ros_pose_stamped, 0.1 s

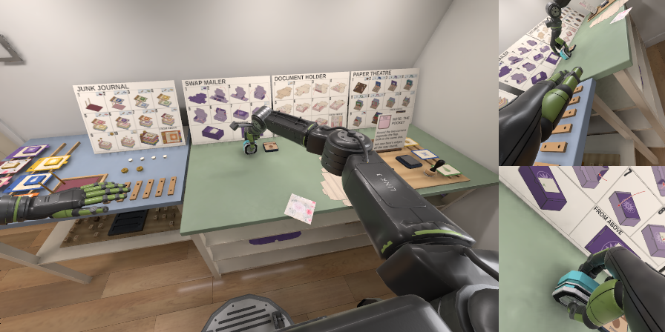R 718 -152 838, 0 0 -100, 100 7 0, 34, tips 15 22 124, 23 71 125, 6 71 125, -10 40 63, -21 39 57. L 438 364 864, 11 -27 -96, -36 89 -29, 29, tips 55 -104 75, 27 -143 97, 4 -153 102, -18 -145 97, -40 -123 85. Base. Head -12 44. Camera 103 -16 1316, 70 -15 -70, -21 -98 0
right_pose: {position: {x: 0.7178, y: -0.1518, z: 0.8380}, orientation: {x: 0.683, y: 0.730, z: 0.003, w: 0.000}}
right_gripper: {position: 0.0335}
right_thumb: {thumb_x: 0.0152, thumb_y: 0.0223, thumb_z: 0.1240}
right_index: {index_x: 0.0233, index_y: 0.0710, index_z: 0.1250}
right_middle: {middle_x: 0.0059, middle_y: 0.0706, middle_z: 0.1250}
right_ring: {ring_x: -0.0100, ring_y: 0.0401, ring_z: 0.0631}
right_little: {little_x: -0.0209, little_y: 0.0391, little_z: 0.0570}
left_pose: {position: {x: 0.4380, y: 0.3642, z: 0.8643}, orientation: {x: -0.189, y: 0.971, z: -0.145, w: 0.028}}
left_gripper: {position: 0.0294}
left_thumb: {thumb_x: 0.0552, thumb_y: -0.1040, thumb_z: 0.0746}
left_index: {index_x: 0.0269, index_y: -0.1435, index_z: 0.0969}
left_middle: {middle_x: 0.0041, middle_y: -0.1534, middle_z: 0.1022}
left_ring: {ring_x: -0.0178, ring_y: -0.1449, ring_z: 0.0971}
left_little: {little_x: -0.0396, little_y: -0.1225, little_z: 0.0849}
base: {forward: 0.0000, left: 0.0000, turn_left: 0.000}
head: {pan: -0.211, tilt: 0.769}

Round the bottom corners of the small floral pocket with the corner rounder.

right_pose: {position: {x: 0.7179, y: -0.1517, z: 0.8384}, orientation: {x: 0.683, y: 0.730, z: 0.003, w: 0.000}}
right_gripper: {position: 0.0190}
right_thumb: {thumb_x: 0.0159, thumb_y: 0.0309, thumb_z: 0.1226}
right_index: {index_x: 0.0231, index_y: 0.0669, index_z: 0.1242}
right_middle: {middle_x: 0.0059, middle_y: 0.0665, middle_z: 0.1239}
right_ring: {ring_x: -0.0100, ring_y: 0.0402, ring_z: 0.0607}
right_little: {little_x: -0.0207, little_y: 0.0397, little_z: 0.0548}
left_pose: {position: {x: 0.4380, y: 0.3645, z: 0.8643}, orientation: {x: -0.189, y: 0.971, z: -0.145, w: 0.027}}
left_gripper: {position: 0.0290}
left_thumb: {thumb_x: 0.0554, thumb_y: -0.1043, thumb_z: 0.0748}
left_index: {index_x: 0.0267, index_y: -0.1431, index_z: 0.0971}
left_middle: {middle_x: 0.0040, middle_y: -0.1533, middle_z: 0.1023}
left_ring: {ring_x: -0.0178, ring_y: -0.1449, ring_z: 0.0970}
left_little: {little_x: -0.0395, little_y: -0.1229, little_z: 0.0857}
base: {forward: 0.0000, left: -0.0002, turn_left: 0.000}
